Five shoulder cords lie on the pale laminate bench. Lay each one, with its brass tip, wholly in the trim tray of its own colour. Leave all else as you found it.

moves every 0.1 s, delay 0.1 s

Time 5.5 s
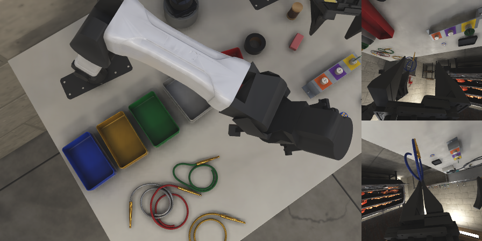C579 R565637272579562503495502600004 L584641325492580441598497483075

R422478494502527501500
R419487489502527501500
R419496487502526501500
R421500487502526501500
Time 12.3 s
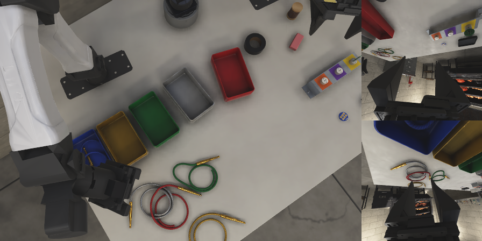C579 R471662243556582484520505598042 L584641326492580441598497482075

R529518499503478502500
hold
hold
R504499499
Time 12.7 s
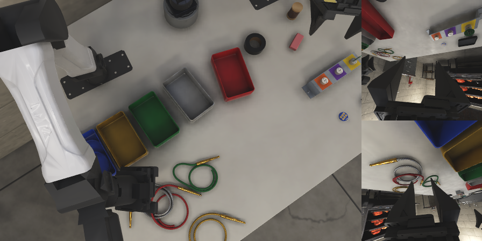C579 R479668243555584499499502600042 L584641326492580441598497482075

R503501498
R504513497499498501500
R506527496499499502500
R506536496499499503500 L499504505
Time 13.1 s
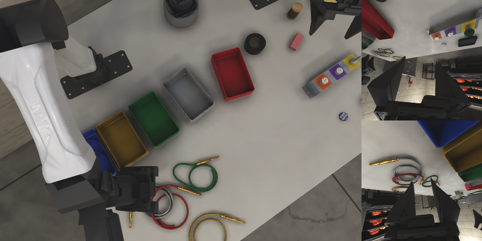C579 R479669243555584499498503600042 L584641326492580441598497482075

R503541498
R500537498
R499529496499501502487
R500521495
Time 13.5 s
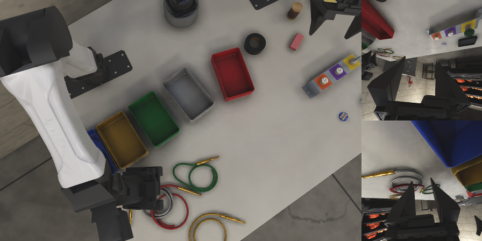C579 R480678243553585501496502600041 L584641326492580441598497483075

R500517495
R500516496
R500516496498500501472
hold
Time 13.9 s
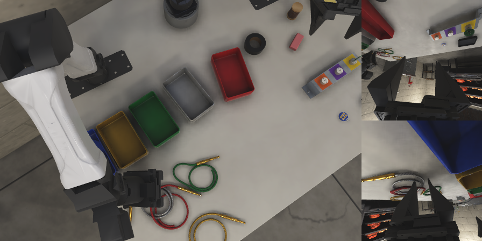C579 R480679241553585498497504600018 L584641326492580441598497483075

hold
hold
hold
hold
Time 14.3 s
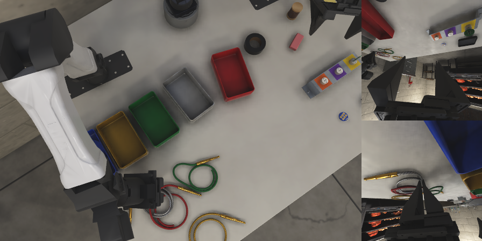C579 R480679241554584498497504600005 L584641326492581441598497483075

hold
R497512502
R494507502
R489500503501500501500
R482492503
R474481502501501500500
R467469499501502499500
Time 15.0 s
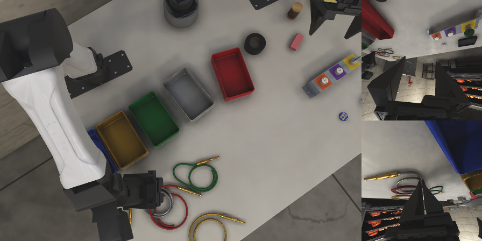C579 R479679241554584498497504600004 L584641326492581441598497483075

R468458489499503496500
R475448477497502493500
R486443467497503489500
R494441462498503487500
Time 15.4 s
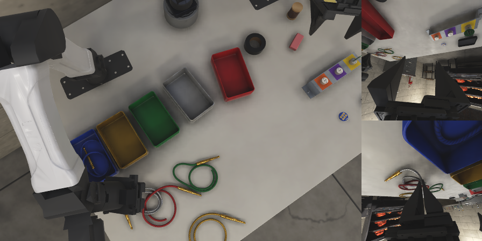C579 R469672238554584496503503600004 L584641326492581441598497483075

R503441461500505485500
R509446467503507484500
R514447482505509484500
R517447498506513485500
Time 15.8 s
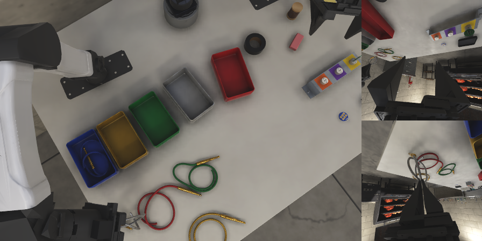C579 R467653223562577486508511599004 L584641326492581441598497483075

R520451517506515486500
R522456533506518488500
R527460551503518490500
R534467564502518492500
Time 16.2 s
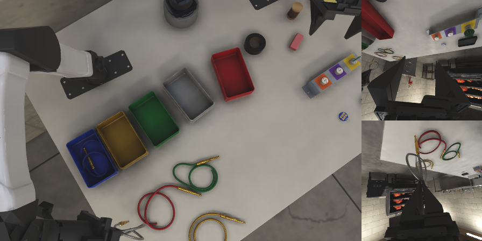C579 R470641223568571481521506598004 L584641326492581441598497483075

R536480568501518494500
R533492566502519496500
R529500562502520498500
R528502560502522499500
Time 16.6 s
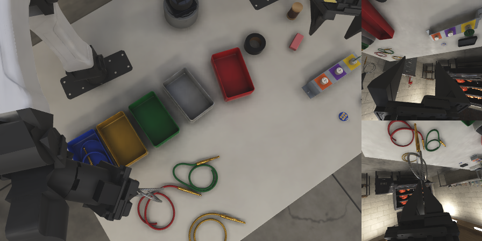C579 R481633245570567474532503595005 L584641326492581441598497483075

R529501559501523499500
R528499559501524499500
R526499558501525498500
R524499556502526498500
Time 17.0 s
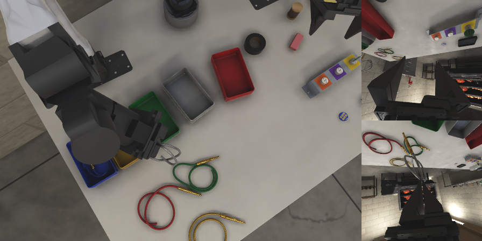C579 R492633268568567469540501591004 L584641326492581441598497483075

R524501556502528498500
R523501554502529498500
R520501547501529498500
R514502539500528498500
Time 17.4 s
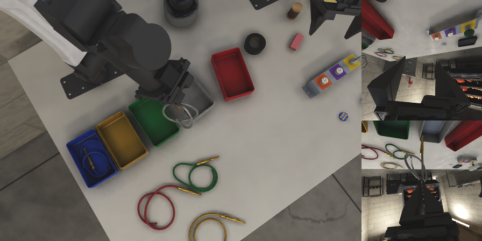C579 R503633290565567465549499587004 L584641326492581441598497483075

R509502526500526499500
R506498516499523499500
R503493505
hold
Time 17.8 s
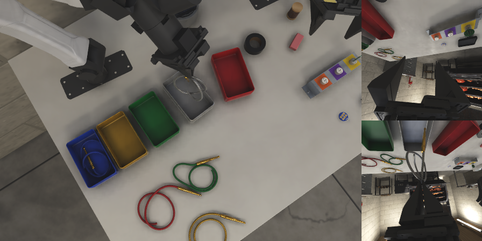C579 R508635304558569457561498579004 L584641326492581441598497483075

R498493494498511497500
hold
hold
R500495496
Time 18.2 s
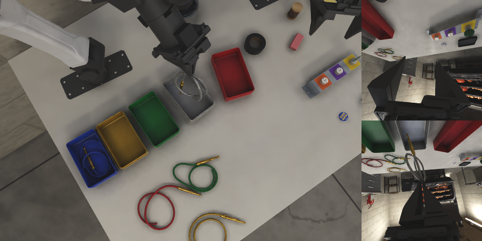C579 R508635304555568452568497574004 L584641326492581441598497483075

hold
hold
hold
hold
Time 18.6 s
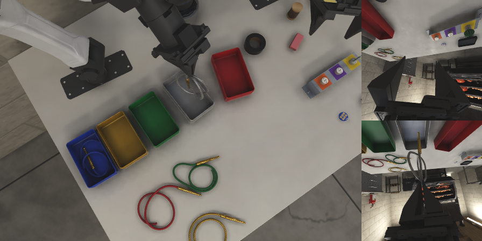C579 R508634304555568451569497573004 L584641326492581441598497483075

hold
hold
hold
hold
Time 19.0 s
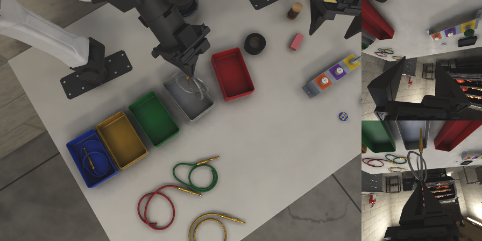C579 R508634304555567451569497573004 L584641326492581441598497483075

hold
hold
hold
hold
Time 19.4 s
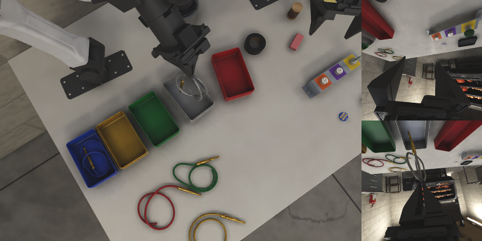C579 R508634304555567451569497573004 L584641326492581441598497483075

hold
hold
hold
hold
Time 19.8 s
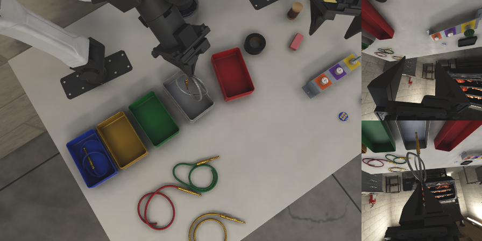C579 R508634304555567451569497573004 L584641326492581441598497483075

hold
hold
hold
hold
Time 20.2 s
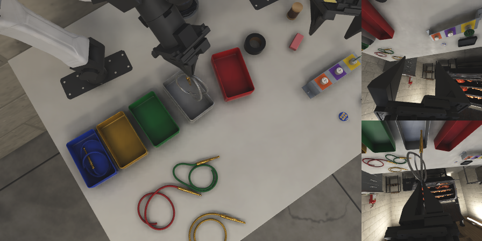C579 R508634304555567451569497573004 L584641326492581441598497483075

hold
hold
hold
hold
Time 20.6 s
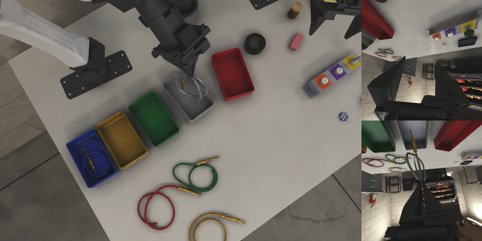C579 R508634304555567451569497573004 L584641326492581441598497483075

hold
hold
hold
hold
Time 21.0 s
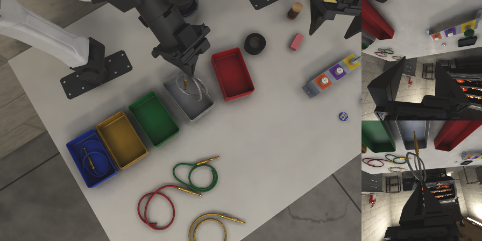C579 R508634304555567451569497573004 L584641326492581441598497483075

hold
hold
hold
hold
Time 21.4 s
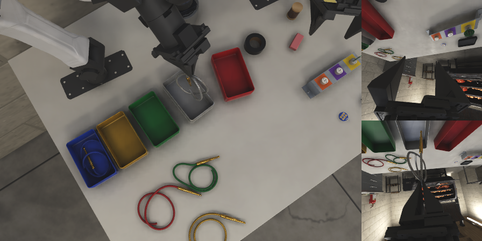C579 R508634304555567451569497573004 L584641326492581441598497483075

hold
hold
hold
hold
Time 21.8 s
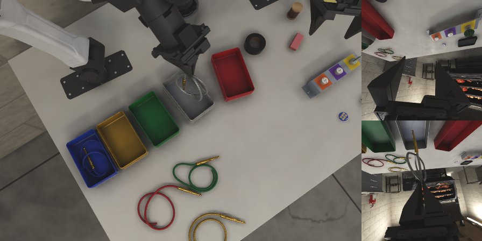C579 R508634304555567451569497573004 L584641326492581441598497483075

hold
R501510496500503499500
R501525495500504499500
R501543495501504499500
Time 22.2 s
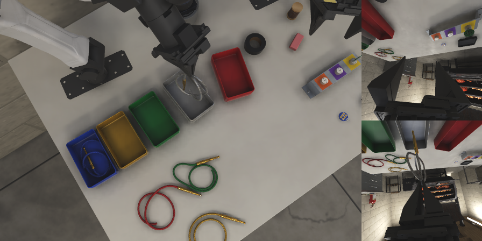C579 R508634304555567451569497573004 L584641326492581441598497483075

R499556497502504499500
R497555502
R497548509
R500542514503503492500
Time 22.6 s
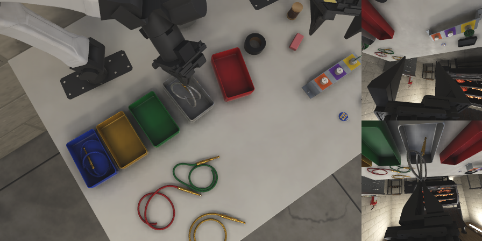C579 R505650303550571450570501571004 L584641326492581441598497483075

R504539515
R509537513
R514536510500504493500
R517536509500504494500
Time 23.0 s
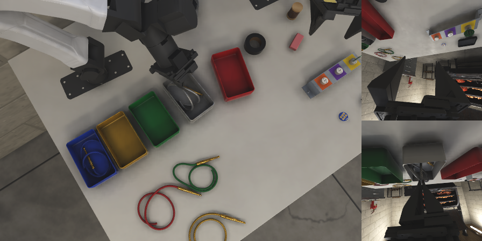C579 R503664308551572452569499572004 L584641326492581441598497483075

R519533507500504495511
R517523504
hold
hold
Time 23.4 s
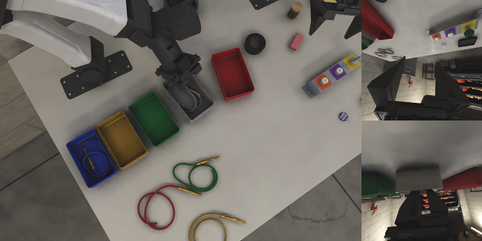C579 R506675311550572452570499571015 L584641326492581441598497483075

hold
hold
hold
hold
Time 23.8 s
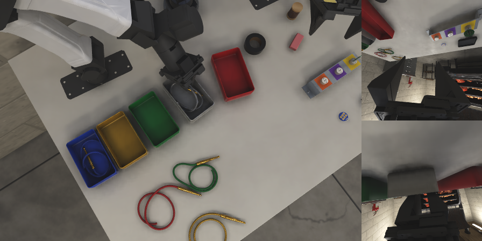C579 R508675311552570452571495570015 L584641326492581441598497483075

R499503499499501499500
hold
hold
hold
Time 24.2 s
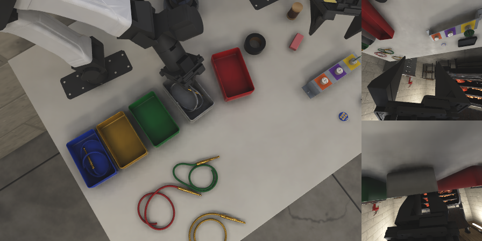C579 R508675311553570452571495570015 L584641326492581441598497483075

R500491494499501499505
R501479488499501499511
R506461483
R512444479499501499521
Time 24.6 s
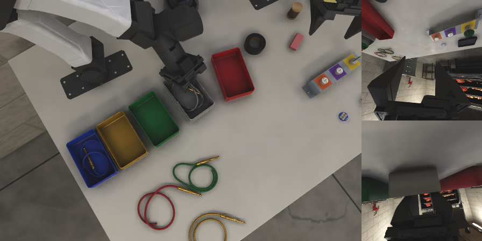C579 R508675310552570451572495570026 L584641326492581441598497483075

R515440473500507499500
R510450464500516501520
R497473454500527504500
R486498445500537507505
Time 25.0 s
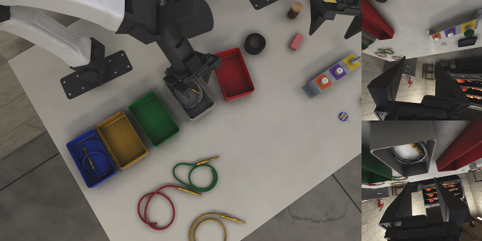C579 R514658303553566447576491564067 L584641326492581441598497483075

R478513438500545508500
R476517434500550506500
R479512432498553502500
R482508431497554500500
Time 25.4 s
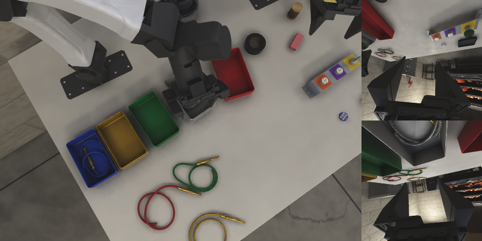C579 R511659286527570434594496534072 L584641326492581441598497483075

R484509431496552499500
R483513433496549500500
R482518439496540500500
R483521448496531501500
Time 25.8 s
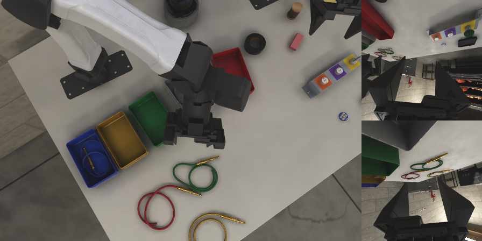C579 R508663266492570429599497486072 L584641326492581441598497483075

R486517465
hold
R498502489
R502497493497503499500
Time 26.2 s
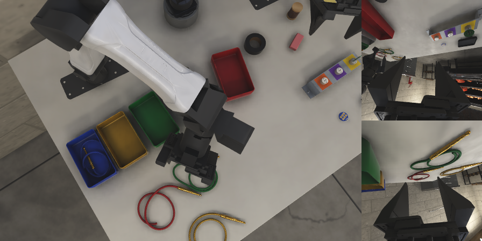C579 R503669254473569432593499462072 L584641326492581441598497483075

hold
hold
R500511494499503498500
R497523494501503496500
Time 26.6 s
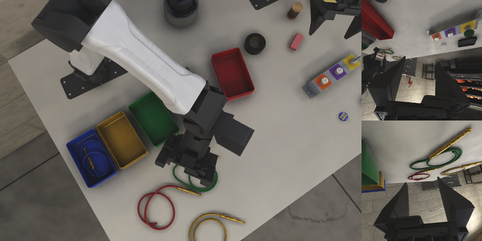C579 R503669254473568432592497461072 L584641326492581441598497483075

R497532494
R496538496502503497500
R500537499
R504530499502501498479
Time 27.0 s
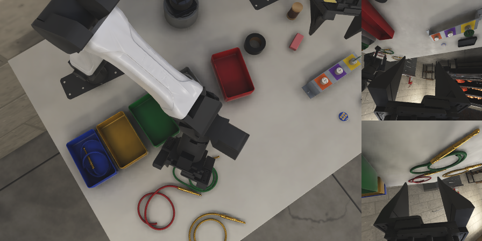C579 R501674252473569433591496459072 L584641326492581441598497483075

R505524499
R503519499
hold
R502517500501501498460
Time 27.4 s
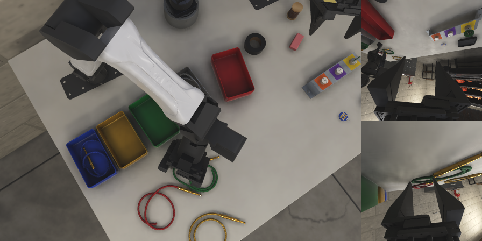C579 R502679252473569433591496458051 L584641326492581441598497483075

R502516500501501498460
R501516500501501498470
hold
hold
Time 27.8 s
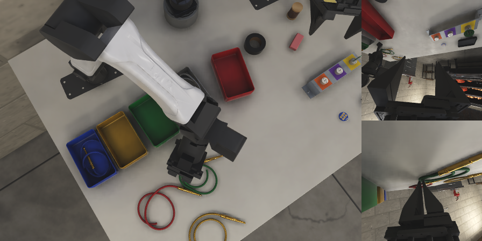C579 R502679252473569433591496459004 L584641326492581441598497483075

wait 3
R505510501501500498500
R510503502
R517491505500498498500
R525478507500496498500
R535460510499494499500
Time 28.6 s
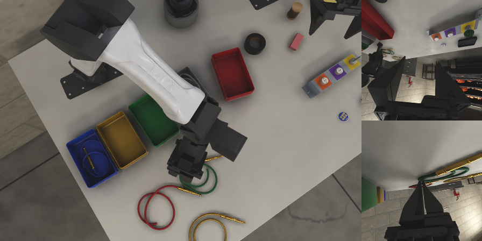C579 R503678252473569432591495459004 L584641326492581441598497483075

R541447513498493500500
R541439516498492502500
R535437518498491504500
R525439518498490507500
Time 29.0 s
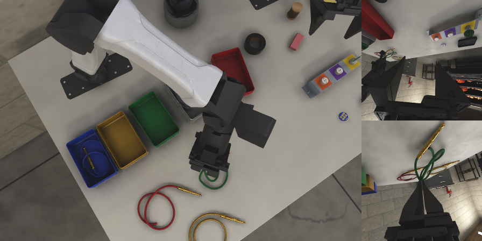C579 R518662255484568428594488468004 L584641326492581442598497483075

R515441517498488509500
R501446517498485510500
R488450519498483510500
R471457523499480509500
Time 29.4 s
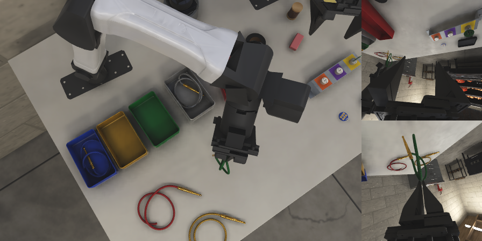C579 R526644260491566425597488479004 L584641326492581442598497483075

R457457527499479506500
R443466533500478504500
R438480538502478504500
R438493542504478504500
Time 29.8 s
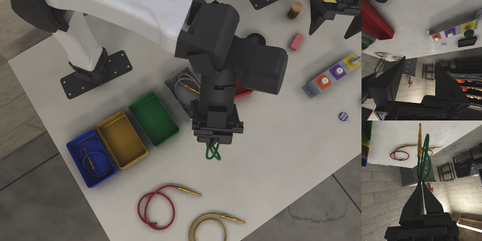C579 R514633267500564423600493495004 L584641326492581442598497483075

R442502542505479504500
R448504539505480503500
R454504534504483502500
R463504528504485503500
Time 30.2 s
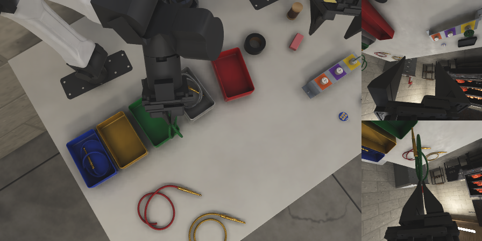C579 R495631278512566426599494511004 L584641326492581442598497483075

R471505523503488504500
R481507516
hold
hold
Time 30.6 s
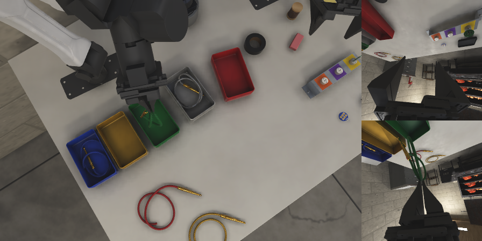C579 R487630283519566428598494520004 L584641326492581442598497483075

hold
hold
R497505505
hold
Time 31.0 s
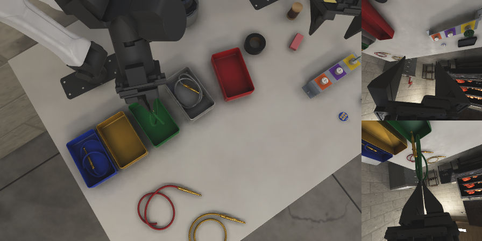C579 R487631283519567428598494520004 L584641326492581442598497483075

hold
hold
hold
hold
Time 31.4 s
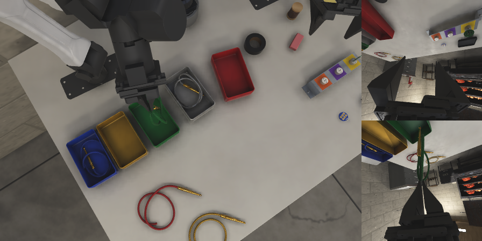C579 R487631283519567428598495521004 L584641326492581442598497483075

R499517504502497502500
R500530503503497502500
R502545502503497502500
R506553501503497501500
